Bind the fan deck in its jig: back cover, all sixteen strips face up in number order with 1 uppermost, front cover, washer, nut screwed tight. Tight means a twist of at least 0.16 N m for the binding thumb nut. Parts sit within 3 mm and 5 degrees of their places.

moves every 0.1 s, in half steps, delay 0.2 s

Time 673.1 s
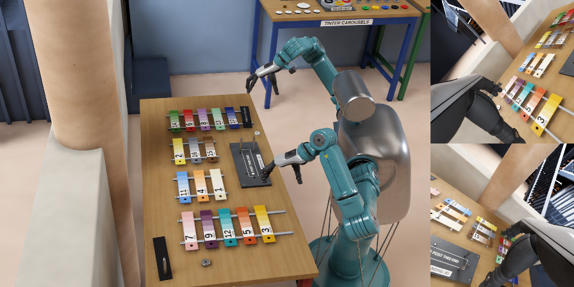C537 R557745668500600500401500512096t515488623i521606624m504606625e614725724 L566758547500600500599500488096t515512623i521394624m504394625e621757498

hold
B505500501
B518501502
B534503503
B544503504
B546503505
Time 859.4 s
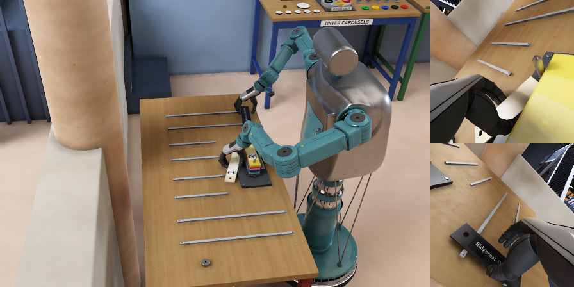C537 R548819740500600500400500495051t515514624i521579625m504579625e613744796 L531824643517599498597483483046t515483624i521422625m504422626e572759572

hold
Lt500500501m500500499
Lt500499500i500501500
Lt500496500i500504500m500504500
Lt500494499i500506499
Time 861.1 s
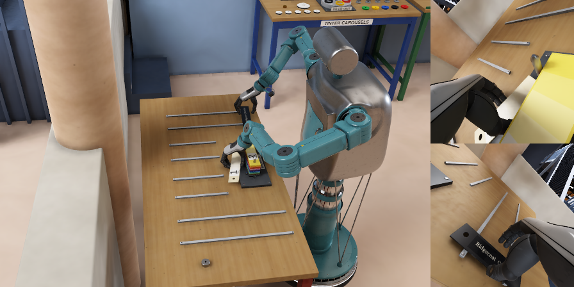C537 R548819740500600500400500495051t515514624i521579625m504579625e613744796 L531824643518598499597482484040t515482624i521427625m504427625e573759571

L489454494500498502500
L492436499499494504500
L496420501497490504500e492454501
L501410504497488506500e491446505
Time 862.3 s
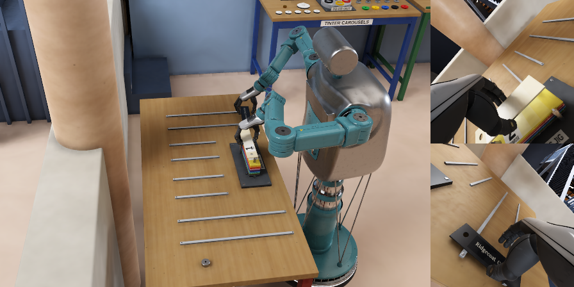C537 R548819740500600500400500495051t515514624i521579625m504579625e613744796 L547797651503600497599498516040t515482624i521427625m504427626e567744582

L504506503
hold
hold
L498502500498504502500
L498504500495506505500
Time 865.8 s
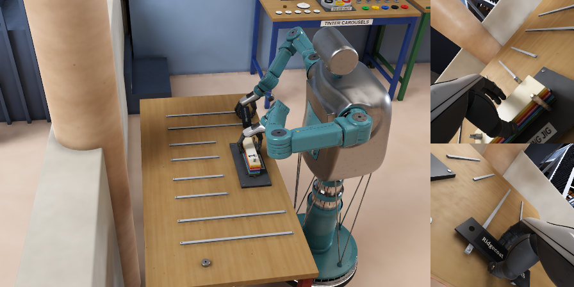C537 R548826740500600500400500495040t515519624i521574625m504574625e610745796 L547808651500600493599501512051t515487625i521421625m504420626e566750586

R500484500 L496452473500498500500e504464472
R494470497 L492448448e515466448
R481462481 L489460419502500500500e530474414
R464462460 L486478398e545482396
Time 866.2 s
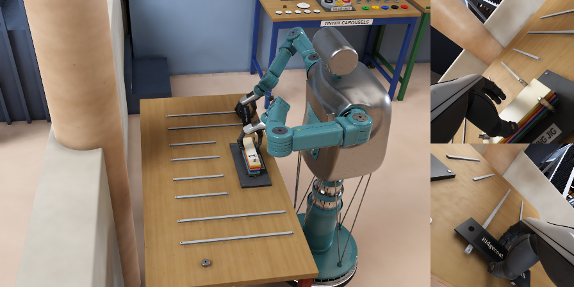C537 R548823740500600500400500495040t515519624i521574625m504574625e611744796 L547800648499600493599502513051t515487625i521421625m504420626e568744580

R453462438500498500500 L483492390502498500500e557492388
R450462423 L484498388502498500500e568496391
R459458412500496500500 L486506388502500498500e577502401
R471454406 L486510388502500498500e586504406
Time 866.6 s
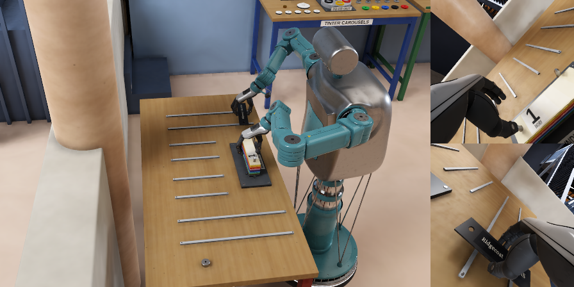C537 R540815730500600500400500494040t515519624i521574625m504574625e597747793 L544796627499600494599502514051t515487625i521421625m504420626e579742557

R483454404 L486516388502498500500e588508419
R493454404500498500500 L486522388502498500500e590506429
R504454401500496500500 L485526390502498498500
R512456401500496500500 L483522390502498500500
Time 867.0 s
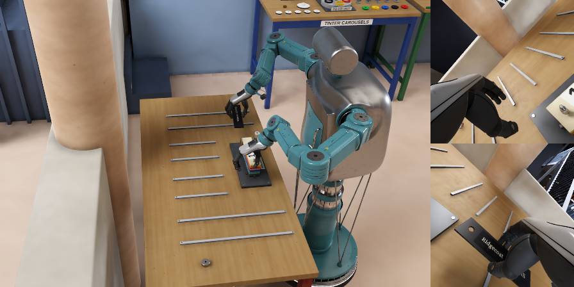C537 R535805708500600500400500492040t515519624i521574625m504574625e576748782 L540799600500600497599501514051t515487625i521421625m504420626e598743539

R524470401500496500500e417490412 L485524390502500500500
R532480400500496500500t500516497m501494499e423492400 L485524390502500500500
R537490399500496500500e430498392 L485522390504498501500
R537492399500496500500e440502385 L486520397
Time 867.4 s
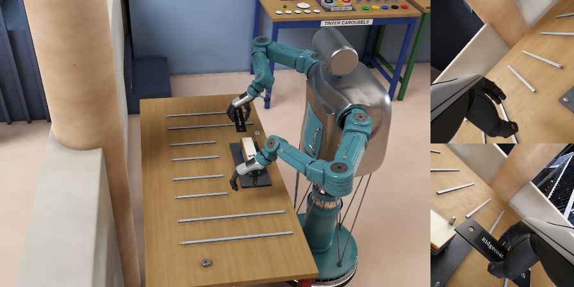C537 R539798687500600500401500489040t515519624i521574625m504574625e558746763 L537804577500600498599500515051t515487625i521421625m504420626e614744531

R535494398500496500500e450504381 L489516419
R533496398e463504377 L493512444
R523500396498496500500e477504381 L497506471500500500500
R512504401498496500500
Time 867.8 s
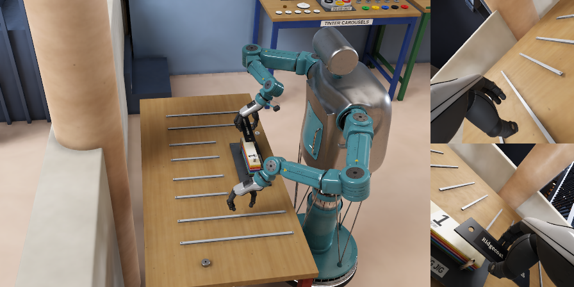C537 R547797666500600501401500487040t515519624i521574625m504574625e547746738 L535808559500600500599500515051t515487625i521421625m504420626e622745529

R504512428
R501518458
R501514482
hold
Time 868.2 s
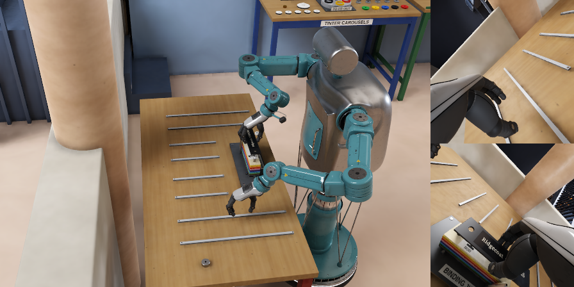C537 R548798650500600500401500485040t515519624i521574625m504574625e545748721 L535808558500600500599500515051t515487625i521421625m504420626e623745529

hold
R500500502500498500500
hold
hold
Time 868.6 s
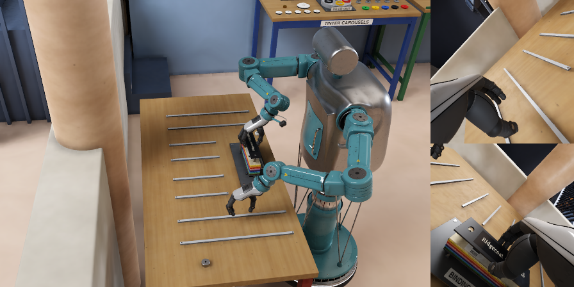C537 R548799649500600500401500485040t515519624i521574625m504574625e545749721 L535808558500600500599500515051t515487625i521421625m504420626e623745529

R498506498
R498514498502500500500
R500518500
R500518500
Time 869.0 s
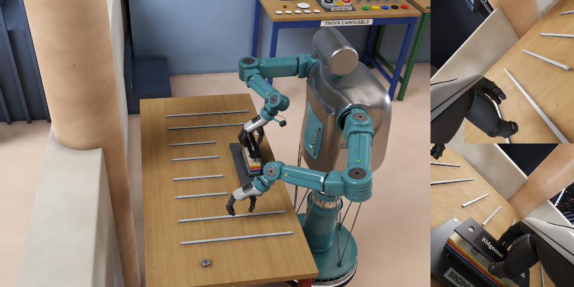C537 R548800649500600500401500484040t515519624i521574625m504574625e545750721 L535808558500600500599500515051t515487625i521421625m504420626e623745529

R500516500
R500514500
R500508500
hold
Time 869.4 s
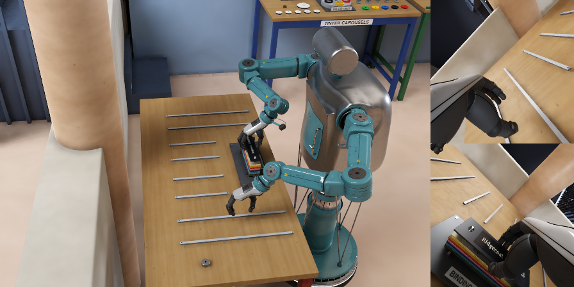C537 R548804649500600501401500484040t515519624i521574625m504574625e546752720 L535808558500600500599500515051t515487625i521421625m504420626e623745529

hold
R500506500
R500510500
R500512500t502516497m500493498
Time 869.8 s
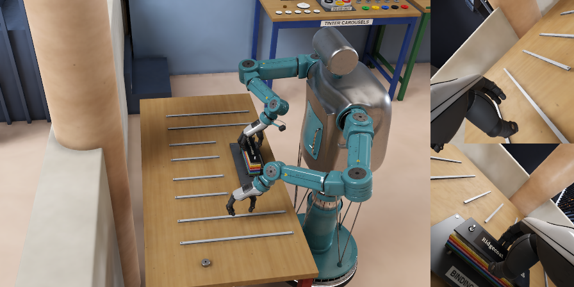C537 R548806649500600501401500484040t515519624i521574625m504574625e546752720 L535808558500600500599500515051t515487625i521421625m504420626e623745529

R500512500500502500500
R500508500
hold
hold
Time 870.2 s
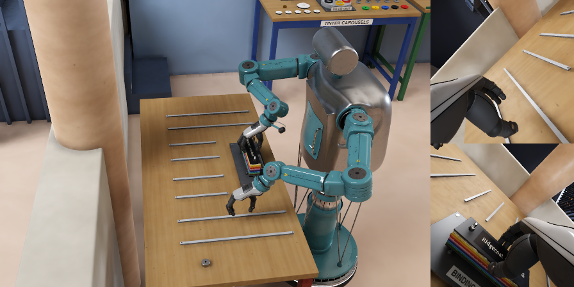C537 R548807649500600501401500485040t515519624i521573625m504574625e546754720 L535808558500600500599500515051t515487625i521421625m504420626e623745529

Rt501508499i500495499m500497499
Rt499500500i500499500m500499500
Rt500499500i500501500m500501500
Rt500499500i500502500m500502500
Rt500499500i500503500m500503500
Rt500498500i500503500m500503500
Rt500496500i500503500m500503500
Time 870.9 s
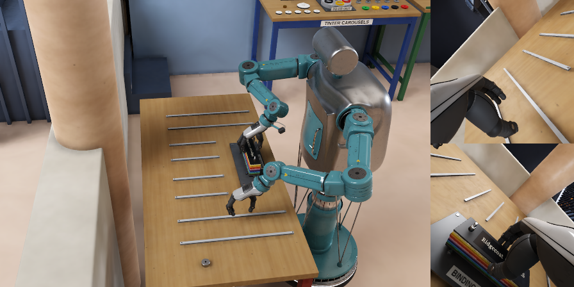C537 R548807649500600501401500485045t515516624i521576625m504577625e546754720 L535808558500600500599500515051t515487625i521421625m504420626e623745529

Rt500497500
Rt500499500
Ri500501500m500501500
R500490500
R500476502e498480500
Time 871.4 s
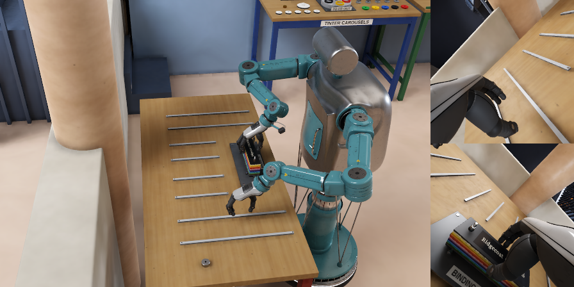C537 R548807649500600501401500485050t515514624i521579625m504579625e546754720 L535808558500600500599500515051t515487625i521421625m504420626e623745529

R491462517e497470520
R478456539e498468548
R465466565e503474580
R453482588
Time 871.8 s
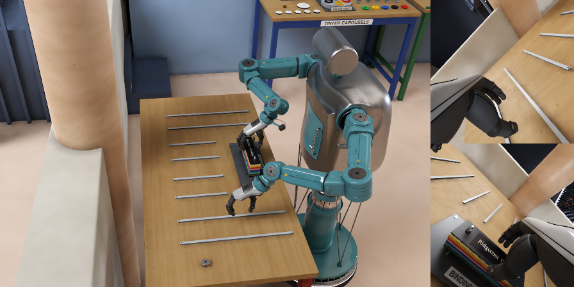C537 R546800653500600501401500485051t515514624i521579625m504580625e545749725 L535808558500600500599500515051t515487625i521421625m504420626e623745529

R448494597
R447500601
R447506601e546496617
R447512601500500500500e554496606
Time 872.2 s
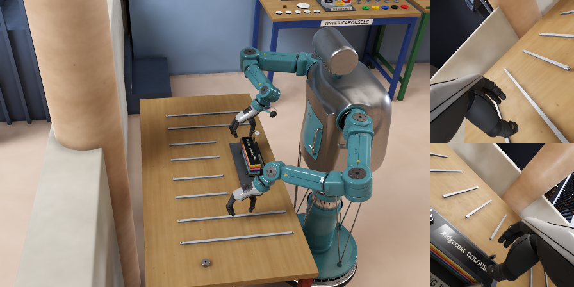C537 R537798669500600501401500485051t515514624i521579625m504580625e550747748 L535808558500600500599500515051t515487625i521421625m504420626e623745529

R448516599e558498594
R448522599e561500587
R448522599
R448522599
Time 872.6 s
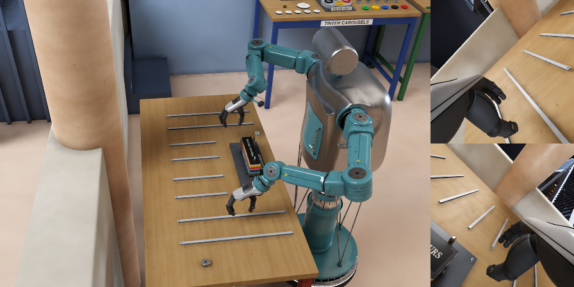C537 R526801691500600501401501485051t515514624i521579625m504580625e562746769 L535808558500600500599500515051t515487625i521421625m504420626e623745529

R450522597
R450522597
R456518584
R466514561498500500500
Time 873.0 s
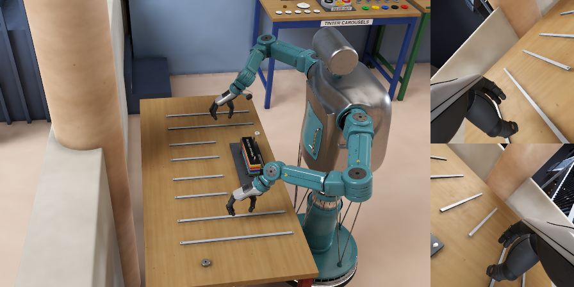C537 R515806711500600501401501485051t515514624i521579625m504580625e574747781 L535808558500600500599500515051t515487625i521421625m504420626e623745529

R480508537
R492504515500500502500
hold
R500500498
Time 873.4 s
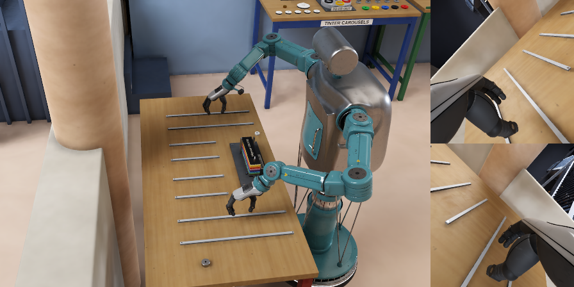C537 R509808723500600500401500485051t515514624i521579625m504580625e578747784 L535808558500600500599500515051t515487625i521421625m504420626e623745529

hold
B500504500
B500516500
B500530499
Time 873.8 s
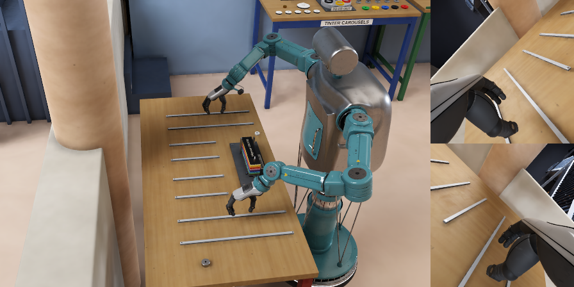C537 R509808723500600500401500485051t515514624i521579625m504580625e578747783 L535808558500600500599500515051t515487625i521421625m504420626e623745528

B500536499
B500530499
B500515500
hold
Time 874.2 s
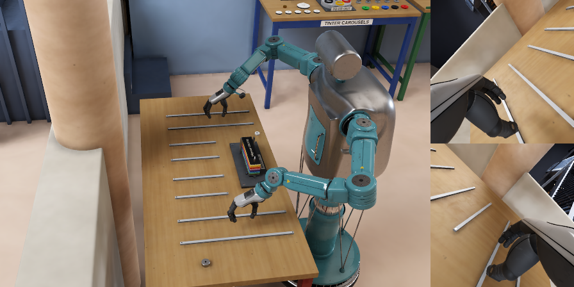C537 R511808710500600500401500485051t515514624i521579625m504580625e581747770 L536808546500600500599500515051t515487625i521421625m504420626e624745515

hold
hold
hold
hold
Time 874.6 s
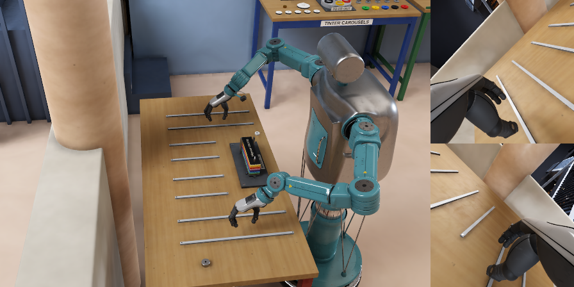C537 R511808709500600500401500485051t515514624i521579625m504580625e581747770 L537808545500600500599500515051t515487625i521421625m504420626e625745514

R500500502
hold
hold
hold
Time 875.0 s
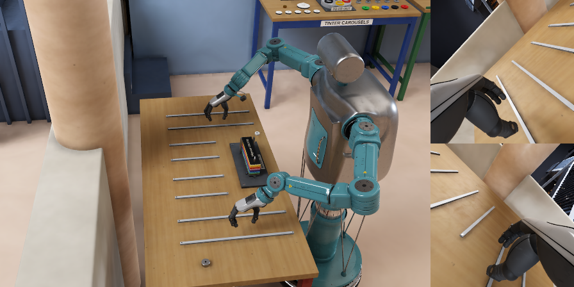C537 R511808709500600500401500485051t515514624i521579625m504580625e581747770 L537808544500600500599500515051t515487625i521421625m504420626e625745514

Rt500498501i499504501m500496499
Rt500490501i497512501m500483490
Rt500481500i495520500m501469472
Rt500479498i495519498m502470456
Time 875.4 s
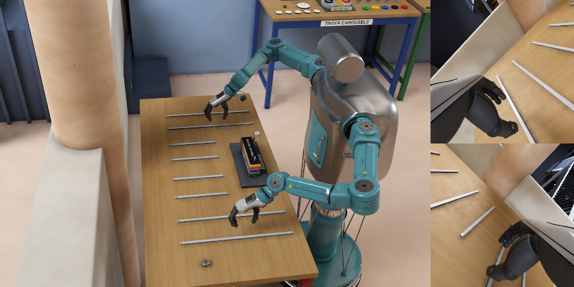C537 R511808709500600500401500485053t515511625i520584626m504573623e581747770 L537808544500600500599500515051t515487625i521421625m504420626e625745514

Rt501483497i497514497m502483462
hold
Rt500496499m500499492
hold
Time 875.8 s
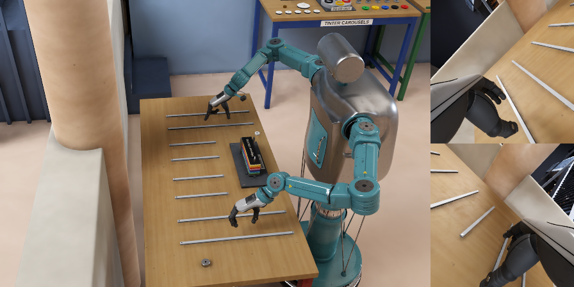C537 R511808709500600500401500485070t515489623i516604624m506544577e581747770 L537808544500600500599500515051t515487625i521421625m504420626e625745514

hold
R508504499500494500500t500508502i500498501
R520506499500486500500t500513502i499492502
R535510499500476500500t500515500i499489502
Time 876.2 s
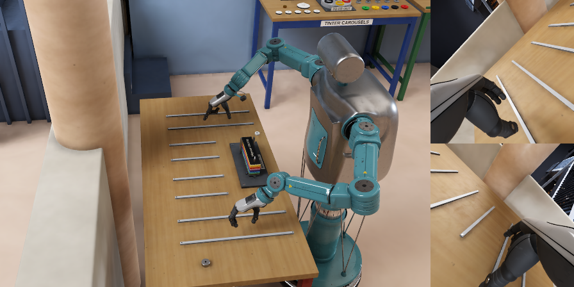C537 R512809709500600500402500482067t515491624i516605624m506543575e581747770 L537808544500600500599500515051t515487625i521421625m504420626e625745514

R545514497500468500500t500512496i500488501
R551518498500464500500t500510490i500489495
R553518498500462500500t501512484i500490491
R553518496500462500500t501509486i500489484
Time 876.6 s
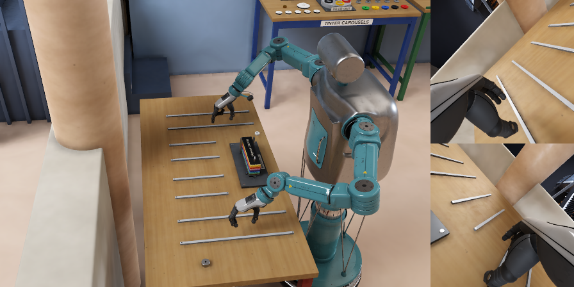C537 R522812709499600500408500460042t515509618i515588623m506543575e588747774 L537808544500600500599500515051t515487625i521421625m504420626e625745514

R553518496500462498500t501511491i501490486
R553518496500462498500t500504497i502490492
R551516498498462500500t500504499i501497497
R551518498498462500500t500503500i500496500
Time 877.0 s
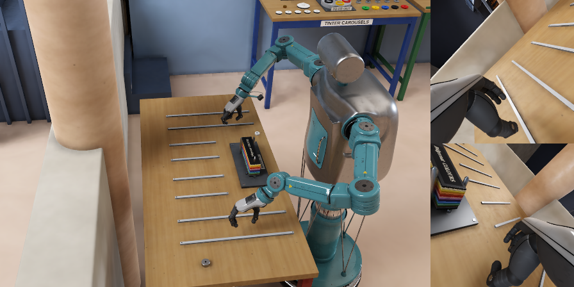C537 R533815708500600500423500436024t517519607i517574608m506543575e595747777 L537808544500600500599500515051t515487625i521421625m504420626e625745514

R553518496500460498500t500500499i500498499
R553518496500460498500t500502499i500495498m500500497
R551516498500462500500t500501500i500499500m501500500
R553518498500462500500t500501500i500498500m500500499
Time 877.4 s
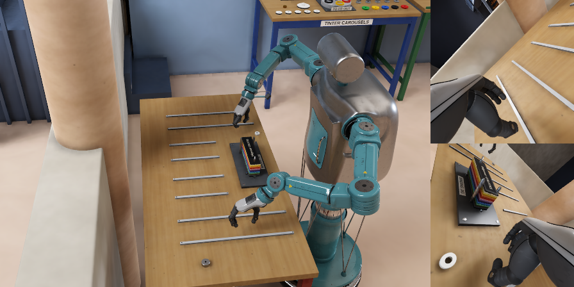C537 R544819707500600500444500417021t516521606i517571607m506543573e600747779 L537808544500600500599500515051t515487625i521421625m504420626e625745514

R553518496500462500500t500499501i500501501m500500501
R551518496500462500500t501500500
R549516498500464500500m500500501
R539512498500472500500t500501500
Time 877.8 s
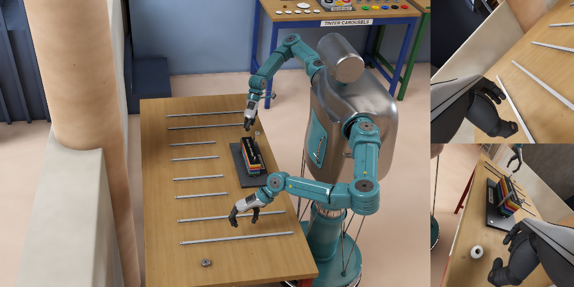C537 R554822707500600500466500406020t517522607i517571608m506543574e603747780 L537808544500600500599500515051t515487625i521421625m504420626e625745514

R527508498500480498500
R512504500
R504502501500496500500
R500500500
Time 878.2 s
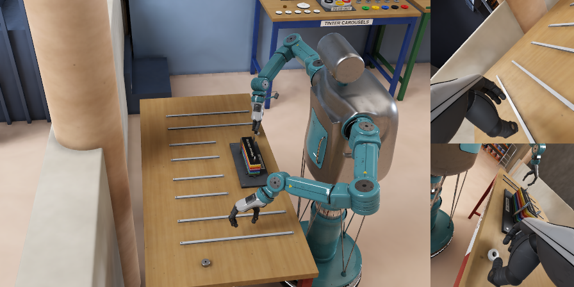C537 R560824706500600500480500402020t517522607i517571608m506543574e604747780 L537808544500600500599500515051t515487625i521421625m504420626e625745514

hold
R498502500
R500514500
R502528500
R502532500
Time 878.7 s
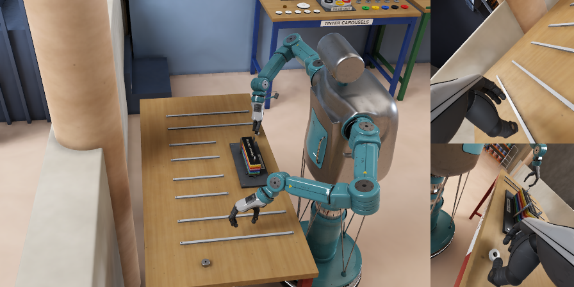C537 R560825706500600500481500402020t517522607i517571608m506543574e604747780 L537808544500600500599500515051t515487625i521421625m504420626e625745514

R500526500502500500500
R500516500
hold
hold
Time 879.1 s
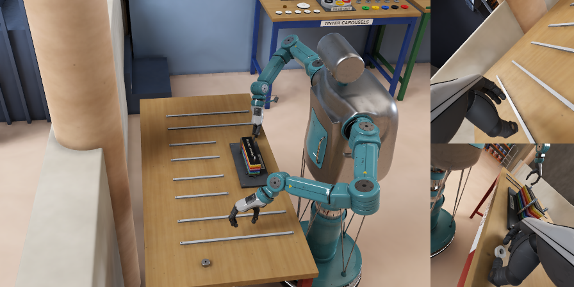C537 R560830706500600500481500402020t517522607i517571608m506543574e602749779 L537808544500600500599500515051t515487625i521421625m504420626e625745514

Rt500503500i500498501
Rt500505500i500496501
Ri500495501
Rt501503500i501495500
Ri501495500
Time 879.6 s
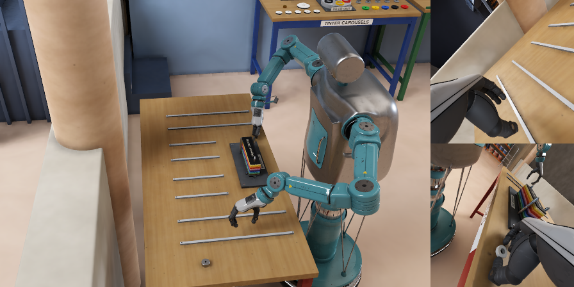C537 R560830706500600500481500402015t517526607i517568607m506543574e602749779 L537808544500600500599500515051t515487625i521421625m504420626e625745514

Rt501502500i501495500
Rt500502500i500496501
Rt500499500i499500500
Rt500501499i500499499m500500499
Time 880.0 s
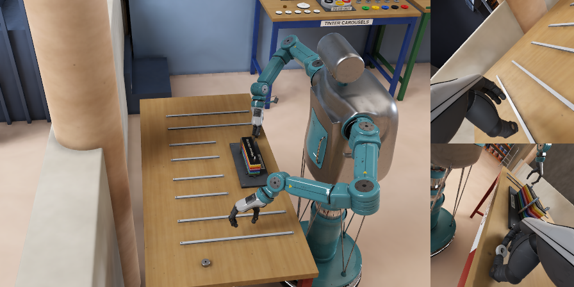C537 R560831706500600500481500402010t518528607i518563607m506543574e602749779 L537808544500600500599500515051t515487625i521421625m504420626e625745514

Rt500504498i500496498m500500497
Rt500506498i501495498
Rt500504498m500500497
R500498500t500506498i501493498m500500497
R500490500m500500497
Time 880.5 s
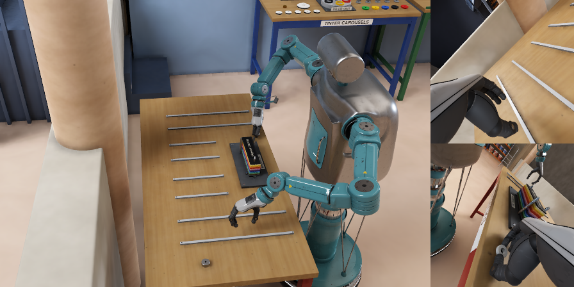C537 R560831706500600500481500402009t517529606i518563607m506543571e602749779 L537808544500600500599500515051t515487625i521421625m504420626e625745514

R500478498m500500497
R499470496500502500500
R500466490500504500500m500500497
R496454473500512500500
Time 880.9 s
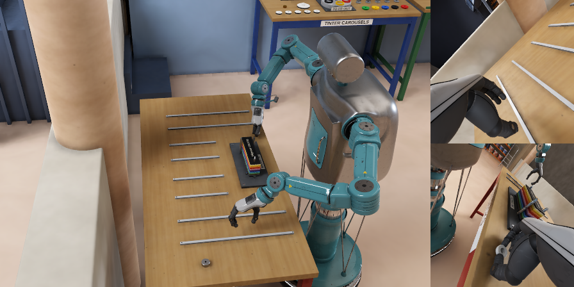C537 R560827706500600501480501402008t517530607i518563608m506543568e603748780 L537808544500600500599500515051t515487625i521421625m504420626e625745514

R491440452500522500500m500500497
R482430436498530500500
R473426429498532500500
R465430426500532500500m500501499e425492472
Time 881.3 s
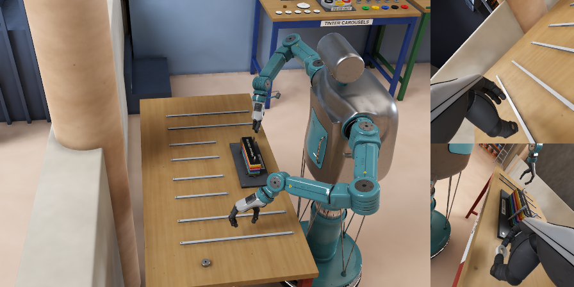C537 R558815697500600500467500406008t517530607i518563608m506543564e601747779 L537808544500600500599500515051t515487625i521421625m504420626e625745514

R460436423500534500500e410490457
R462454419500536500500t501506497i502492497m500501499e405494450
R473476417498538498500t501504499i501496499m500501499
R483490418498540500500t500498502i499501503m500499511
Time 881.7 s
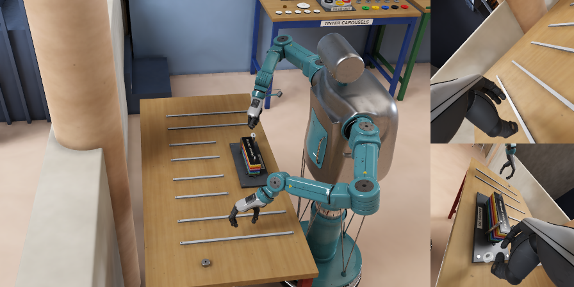C537 R551803683500600501448501415001t517534605i519556605m506544563e583746771 L537808544500600500599500515051t515487625i521421625m504420626e625745514

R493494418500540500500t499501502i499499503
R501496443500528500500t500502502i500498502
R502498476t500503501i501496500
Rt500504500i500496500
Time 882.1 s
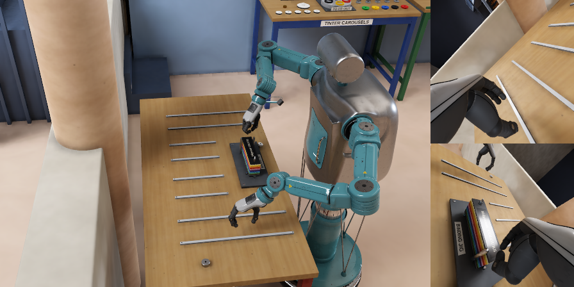C537 R548800665500600501426501433000t518536606i519554608m506543573e565748755 L537808544500600500599500515051t515487625i521421625m504420626e625745514

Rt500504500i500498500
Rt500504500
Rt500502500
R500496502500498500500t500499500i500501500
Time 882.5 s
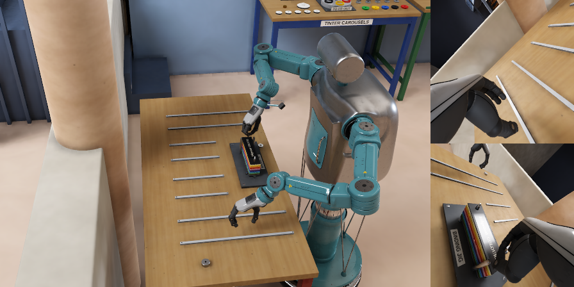C537 R548800665500600501425501434000t518540607i519552608m506543574e565748755 L537808544500600500599500515051t515487625i521421625m504420626e625745514

R501488504500494500500t500493501i499508500
R503486509500484500500t499487501i498516500
R510492514500474500500t499485499i498514499
R515498521500466500500t499490499i498512499
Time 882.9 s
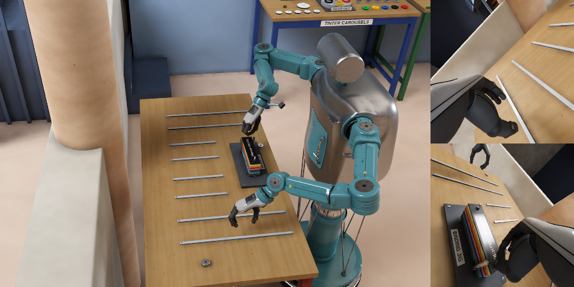C537 R549798666500600501429501430003t517534608i518560608m506543574e566747757 L537808544500600500599500515051t515487625i521421625m504420626e625745514

R521502524500462500500t500493500
R521502524500462500500t500497500
R523500524500462498500i500501500
R521500524500462498500
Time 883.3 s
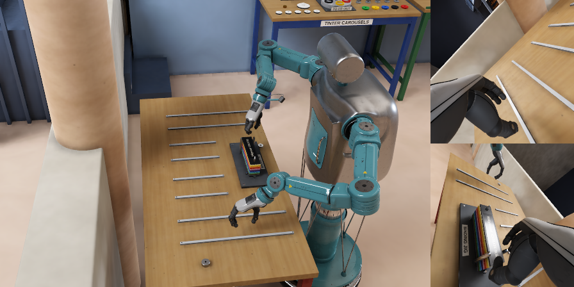C537 R552798670500600501447501415019t517523607i517571607m506543574e573746764 L537808544500600500599500515051t515487625i521421625m504420626e625745514

R519502521498462500500
R519502521498462500500
R519504523500462500500
R519504523500462500500
